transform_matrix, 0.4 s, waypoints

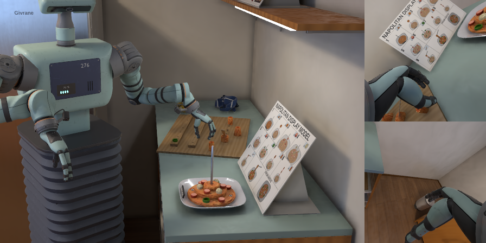R 419 -204 216, 0 0 -100, 100 0 0, 81, tips 13 -10 103, 18 89 104, 3 90 105. L 208 482 106, 0 0 -100, -75 -67 0, 31, tips 12 -18 105, 18 -61 106, 3 -62 106. Base. Camera 1555 -618 752, -76 56 -32, 59 81 0
right matrix: 0.000 1.000 -0.002 0.419 1.000 0.000 0.001 -0.204 0.001 -0.002 -1.000 0.216; gripper: 0.081; thumb: 0.013 -0.010 0.103; index: 0.018 0.089 0.104; middle: 0.003 0.090 0.105
left matrix: 0.666 -0.746 0.001 0.208 -0.746 -0.666 0.001 0.482 0.000 -0.001 -1.000 0.106; gripper: 0.031; thumb: 0.012 -0.018 0.105; index: 0.018 -0.061 0.106; middle: 0.003 -0.062 0.106
base: 0.000 0.000 0.000

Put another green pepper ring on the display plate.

right matrix: 0.000 1.000 -0.002 0.419 1.000 0.000 0.001 -0.203 0.001 -0.002 -1.000 0.216
left matrix: 0.704 -0.710 0.001 0.087 -0.710 -0.704 0.001 0.574 0.000 -0.001 -1.000 0.096; gripper: 0.030; thumb: 0.013 -0.017 0.105; middle: 0.003 -0.062 0.105
